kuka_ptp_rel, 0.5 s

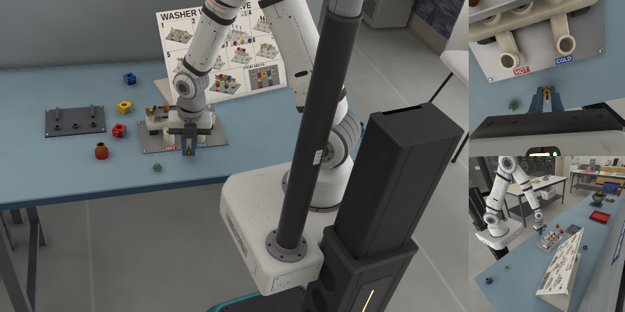R joints -38 27 135 1 18 54, 350 225 32, 0 1 -100, -29 -96 -1, 14. Torso joints 526. Base. Camera -607 564 893, 68 -34 -65, -38 -92 9

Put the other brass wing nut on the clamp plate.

PTP_REL {A1 11.36, A2 -7.35, A3 -5.85, A4 -0.85, A5 13.32, A6 -65.57}
GRIP(0.1)
